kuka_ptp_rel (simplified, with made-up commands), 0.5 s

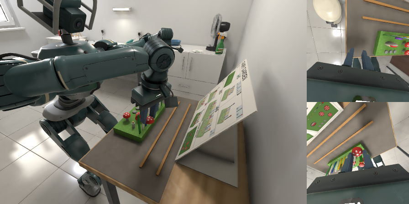R joints 112 26 -100 74 -60 99 -111, 497 -127 142, -18 7 -98, -36 -93 0, 29. L joints 109 70 -88 116 -70 90 -138, 396 262 129, 11 -25 -96, -13 -96 23, 24. Torso joints 234. Base. Camera 671 -448 432, -37 76 -54, 90 44 0

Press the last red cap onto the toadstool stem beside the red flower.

R: PTP_REL {A1 -0.16, A2 -0.09, A3 3.23, A4 16.05, A5 2.06, A6 1.95, A7 -14.91}
R: GRIP(0.0)
L: PTP_REL {A1 -0.11, A2 -0.05, A3 -0.08, A4 -0.04, A5 -0.10, A6 -0.11, A7 -0.04}
